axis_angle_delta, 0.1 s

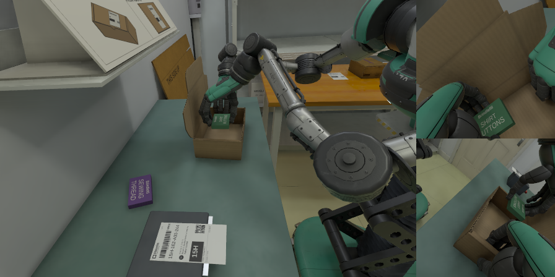R 506 -231 834, 3 3 -100, 3 100 3, 3, tips 16 40 122, 21 59 125, 4 59 124, -13 58 121, -27 58 109. L 532 -88 895, -1 0 -100, -100 9 1, 45, tips 16 -16 125, 21 -76 126, 4 -75 125, -13 -75 122, -27 -72 109. Base. Camera 496 498 1201, 11 -84 -54, -99 -9 -7

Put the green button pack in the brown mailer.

right position: 0.0 0.0 -0.1; gripper: 0.0; thumb: 0.0 2.8 -1.4; index: -0.1 -1.9 -0.9; middle: 0.1 -0.7 -0.3; ring: 0.0 -0.3 -0.1; little: 0.0 -0.1 0.0
left position: -0.3 -2.8 -2.0; rotation: -0.98 0.10 -0.19 0.6; gripper: 3.0; thumb: 0.0 -1.8 -0.3; index: 0.0 1.0 -0.1; middle: 0.0 0.6 -0.1; ring: 0.0 0.2 0.0; little: 0.0 0.0 0.0
base: 0.0 0.0 0.0
